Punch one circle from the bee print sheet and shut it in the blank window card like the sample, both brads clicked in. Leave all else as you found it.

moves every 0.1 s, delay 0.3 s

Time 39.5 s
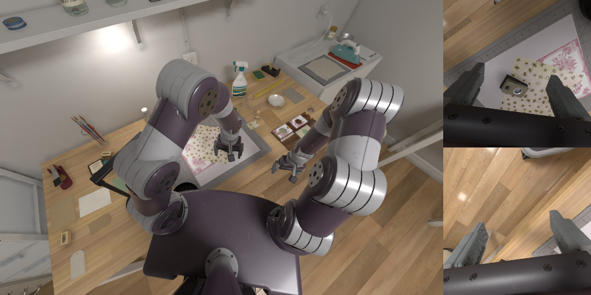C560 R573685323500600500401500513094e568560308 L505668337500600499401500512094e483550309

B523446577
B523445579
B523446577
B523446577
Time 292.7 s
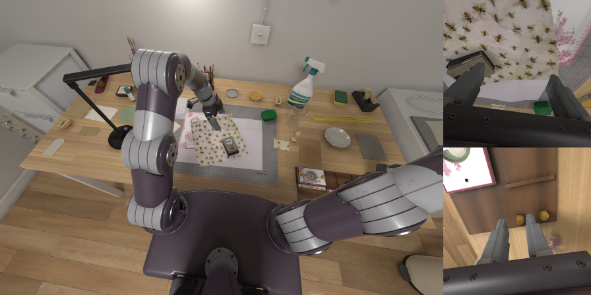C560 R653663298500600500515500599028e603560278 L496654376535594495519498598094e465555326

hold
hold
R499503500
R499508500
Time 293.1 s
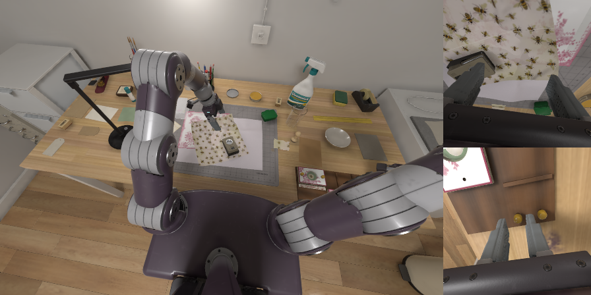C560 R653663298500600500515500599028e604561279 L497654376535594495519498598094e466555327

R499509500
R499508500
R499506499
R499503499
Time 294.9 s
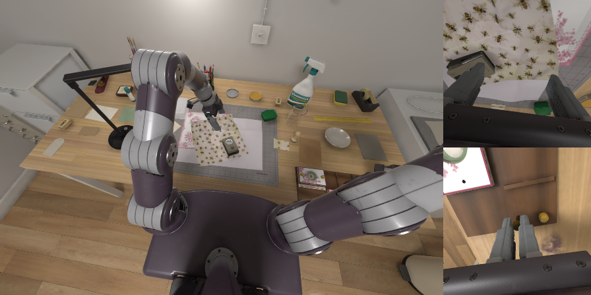C560 R652664298500600500515500599012e604561279 L496654376535594495519498598094e465555327

R470503481
R478504487
R488503493
hold
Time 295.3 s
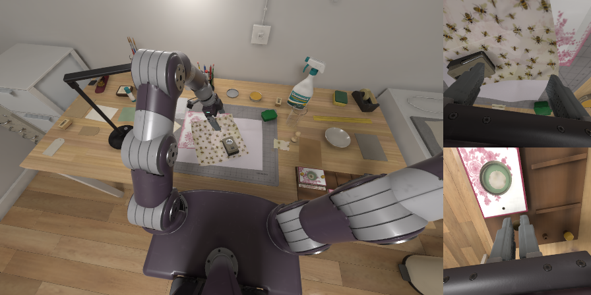C560 R637664288500600500515500599012e596553274 L497654376535594495519498598094e466555327

hold
hold
R499499498
R499500498
R499502499
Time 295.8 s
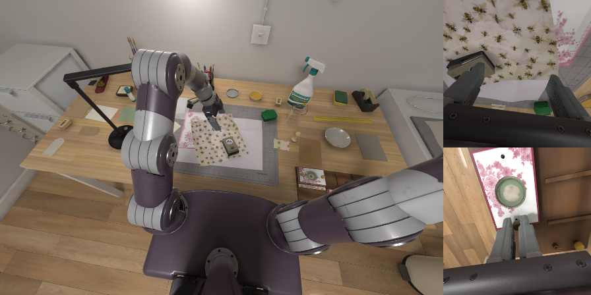C560 R633665286500600500515500599012e594552273 L497654376535594495519498598094e466555327

R499503499
R499503499
R499504499
R499504500
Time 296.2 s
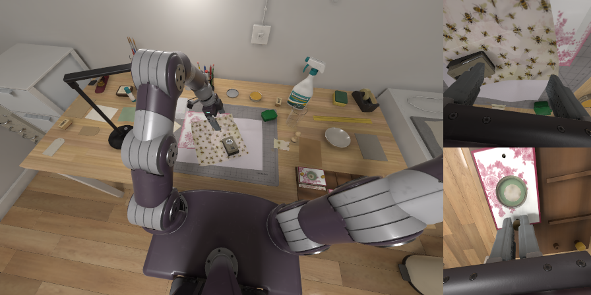C560 R633666286500600500515500599012e594552273 L497654376535594495519498598094e466555327

R499504500
R499505499
R499507499
hold
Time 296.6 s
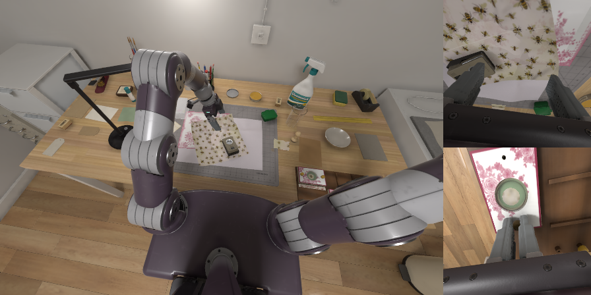C560 R633667285500600500515500599012e595553273 L497654376535594495519498598094e466555327

R499507499500500500500
hold
hold
hold
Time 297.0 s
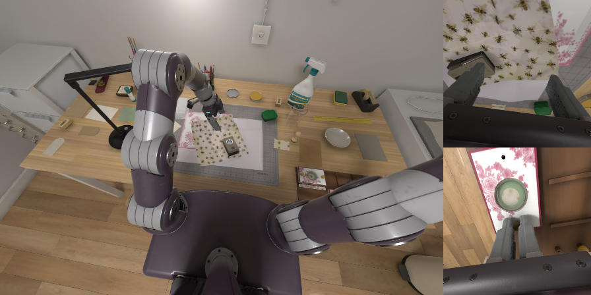C560 R634668286500600500515500599012e596554273 L497654376535594495519498598094e466555327

R499502499
R498498499500500501516
hold
R499498499
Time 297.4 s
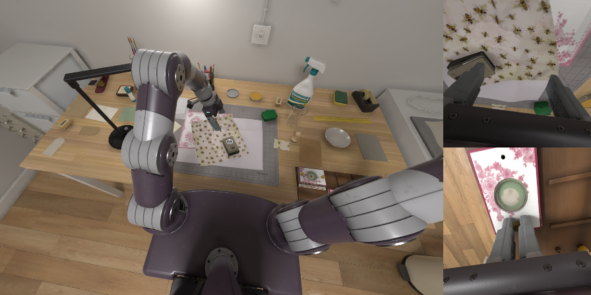C560 R634668286501600500515500599012e596554273 L497654376535594495519498598094e466555327

hold
R500497500
R502489502
R506482506
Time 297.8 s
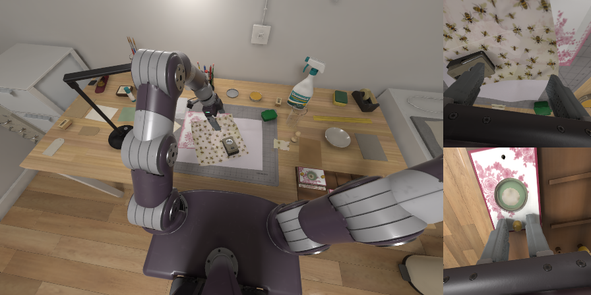C560 R633668285500600500515500599028e595553273 L497654376535594495519498598094e466555327

R516486517
R526494527
R531498532
R531500532
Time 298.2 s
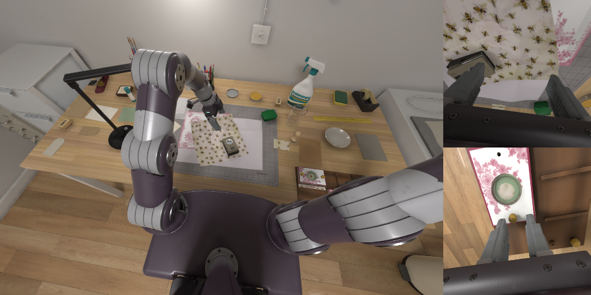C560 R636663288500600500515500599028e594552273 L497654376535594495519498598094e466555327

R530501530
R527500527
R517500517
hold
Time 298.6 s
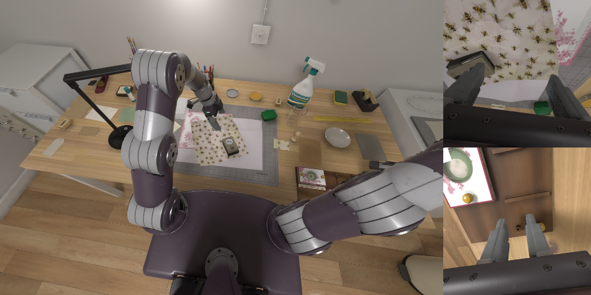C560 R647663300499600499515501599028e600558280 L497654376535594495519498598094e465555327

hold
R499498499
hold
hold
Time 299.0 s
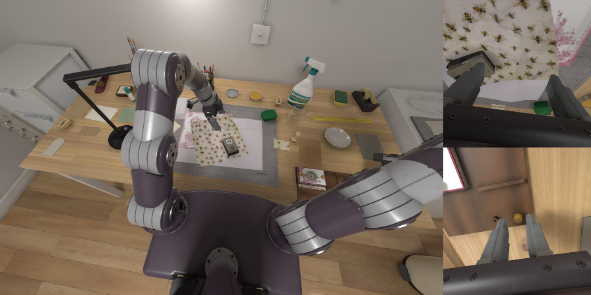C560 R655663308499600500515500599028e605564284 L496654376535594495519498598094e465555326

hold
R500499500
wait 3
R498503500
R498508500
R498510500
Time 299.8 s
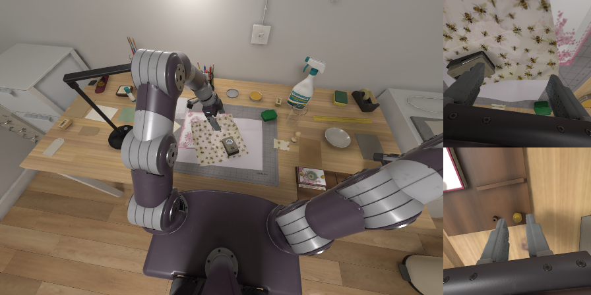C560 R655663308500600500515500599028e605564284 L496654376535594495519498598094e465555327

R499508499
R499505499
R499503499
hold
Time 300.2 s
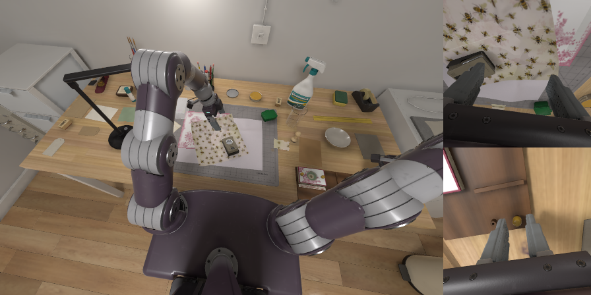C560 R655666309500600500515500599028e606566285 L497654376535594495519498598094e465555327

hold
R499499500500500499472
hold
hold
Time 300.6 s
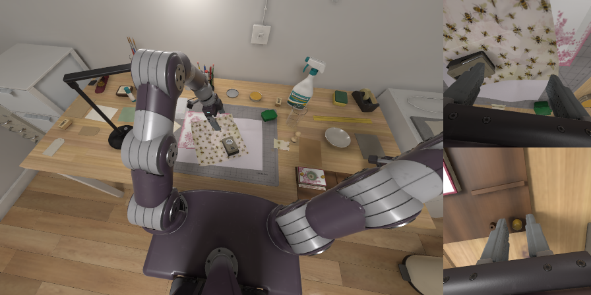C560 R655668308500600500515500599028e606567285 L496654376535594495519498598094e465555327

hold
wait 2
R499486499
R495476497
R479480490
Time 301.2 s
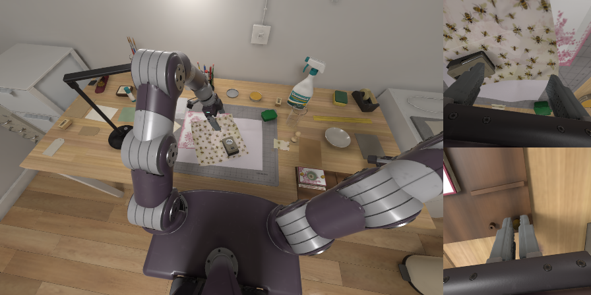C560 R655668309500600500515500599012e606567285 L496654376535594495519498598094e465555327

R462490483
R453495480
R450498478
R450500478
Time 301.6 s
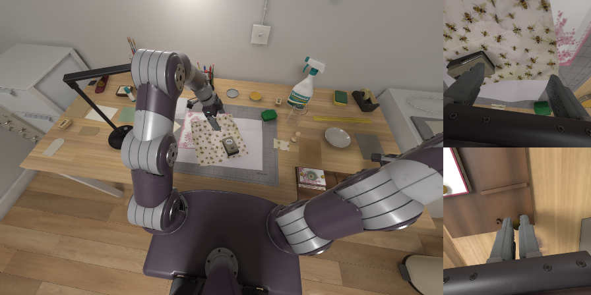C560 R651662307501600500515500599012e602560283 L496654376535594495519498598094e465555326

R450500478
R450501478
R453502479
R468507486
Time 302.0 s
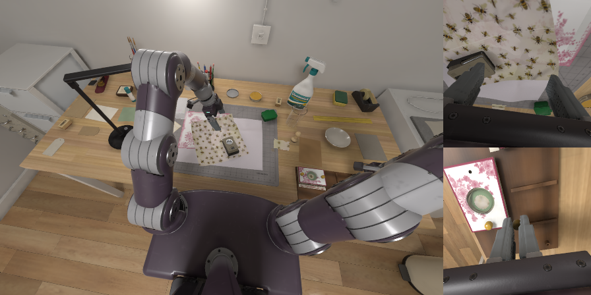C560 R631661298502600500515499599012e590550278 L497654376535594495519498598094e466555327

R485511494
R495508498
R499502499
hold
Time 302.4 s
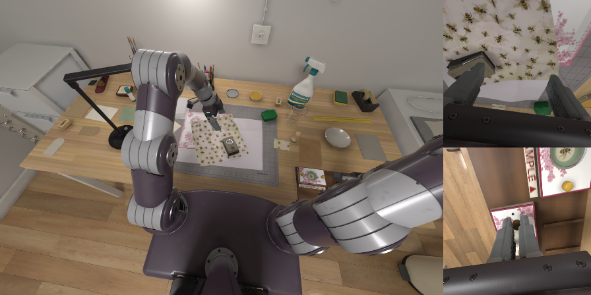C560 R613662290501600500515500599012e581545274 L497654376535594495519498598094e466555327

hold
hold
hold
R500501498
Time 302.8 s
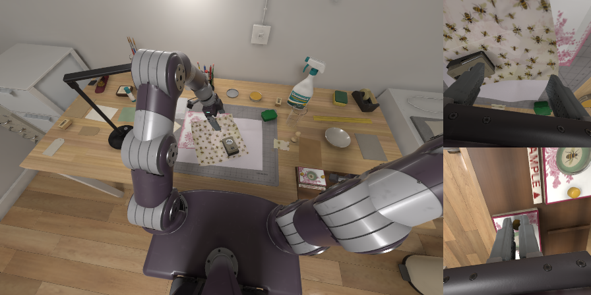C560 R612665289501600500515500599012e581546274 L497654376535594495519498598094e466555327

R500502497
R500502498
R500503499
R499504499
R499504499
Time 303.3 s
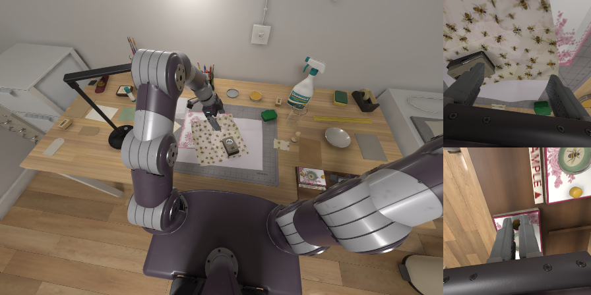C560 R612665289500600500515500599012e582547274 L497654376535594495519498598094e466555327

R500503499
R500504499
R500506499
R500508499
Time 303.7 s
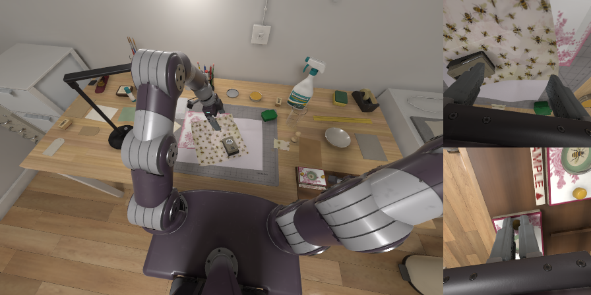C560 R612667289500600500515500599012e583548275 L497654376535594495519498598094e466555327

hold
R501500499
R500499499
hold
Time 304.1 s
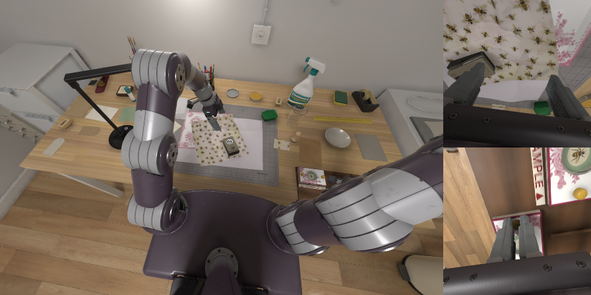C560 R612668289501600500515500599012e585548275 L497654376535594495519498598094e466555327

hold
hold
hold
R499499500500500500522
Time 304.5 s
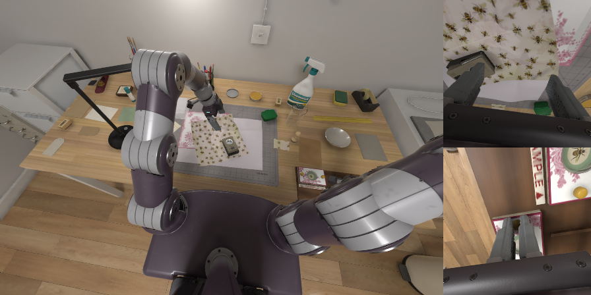C560 R612668289501600500515500599012e583548275 L497654376535594495519498598094e466555327

hold
hold
hold
hold
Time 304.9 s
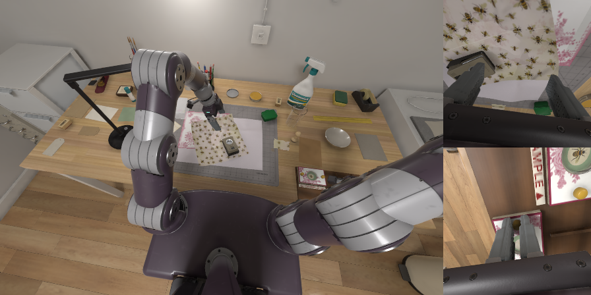C560 R612668289501600500515500599030e584548275 L497654376535594495519498598094e466555327

R499491499
R499481499501500500540
R496472499501501500540
R492467500500501501540
R489465501499500501527
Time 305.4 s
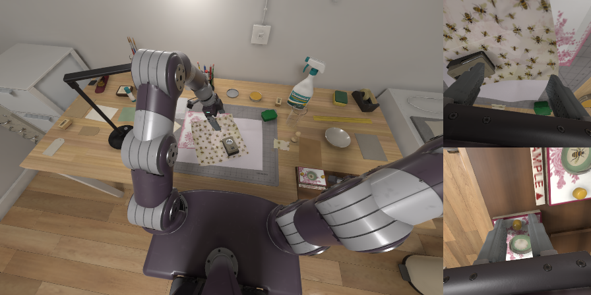C560 R612666289501600500515500599034e582547274 L497654376535594495519498598094e466555327

R489464502
R491474501
R496489500
hold
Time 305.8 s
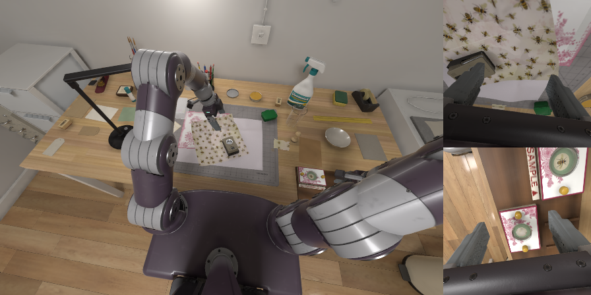C560 R609653289500600500516500599094e572540270 L497654376535594495519498598094e466555327

hold
R499499499
hold
hold
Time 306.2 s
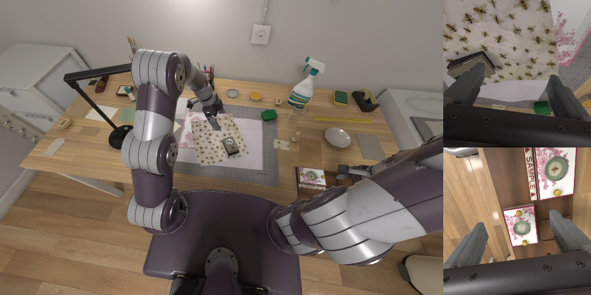C560 R607646289500600500516500599094e566537268 L497654376535594495519498598094e466555327

hold
hold
hold
hold
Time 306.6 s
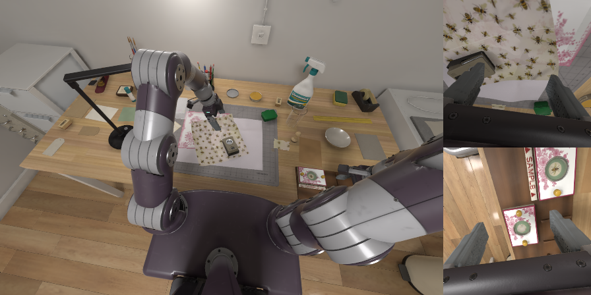C560 R607646289500600500516500599094e566537268 L497654376535594495519498598094e466555327

hold
hold
hold
hold
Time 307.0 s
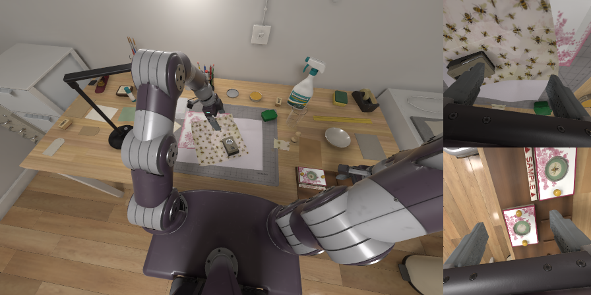C560 R607646289500600500516500599094e566537268 L497654376535594495519498598094e466555327

hold
hold
hold
hold
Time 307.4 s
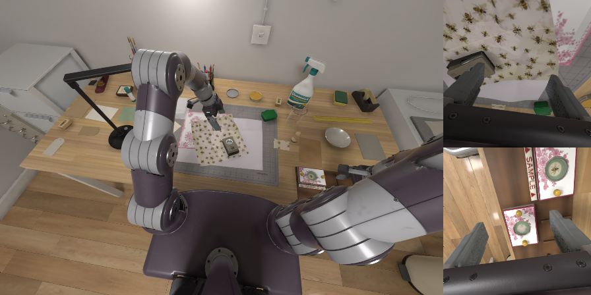C560 R607646289500600500516500599094e566537268 L497654376535594495519498598094e466555327

done
